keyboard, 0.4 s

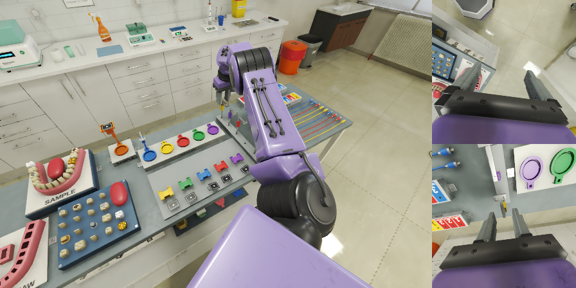R 32 512 740, -7 99 12, -86 0 -51, 36. L -533 307 -235, 0 100 0, -61 0 -80, 94. Base. Head -53 48. Camera 650, 0 75 66, 100 0 0

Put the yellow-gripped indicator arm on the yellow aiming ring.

R> a2 f29 w2
